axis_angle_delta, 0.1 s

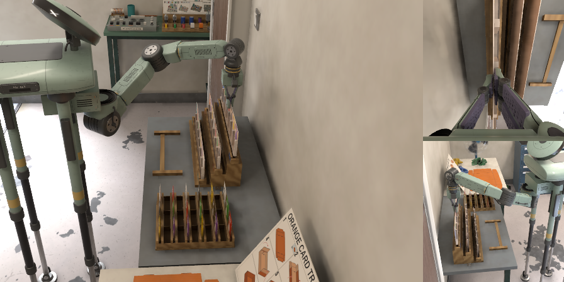R 764 9 240, 0 1 -100, -99 17 0, 1. Base. Camera 222 -1566 1108, 24 81 -54, 97 -26 4

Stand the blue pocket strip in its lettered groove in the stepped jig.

position: -0.1 0.0 -0.8; rotation: -0.92 0.39 -0.10 0.1; gripper: 0.0
